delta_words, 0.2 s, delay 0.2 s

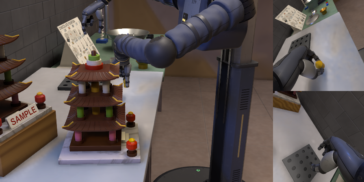R -197 281 1586, 0 100 0, -92 0 -39, 35, tips 16 12 125, 15 81 126, 6 43 74, -10 40 66, -21 39 59. L -43 473 1428, 9 100 2, 24 0 -97, 9, tips 15 -30 125, 15 -63 126, 7 -44 67, -9 -40 60, -21 -39 54. Base. Camera 540, 0 34 94, 100 0 0

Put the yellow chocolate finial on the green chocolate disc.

R right 0 open 1t500500500i500500500m500500500r500500500l500500500 L left 16 up 68 near 70 tipaway 0 close 9t500492498i501508498m500499497r499498497l500499499 B500500500
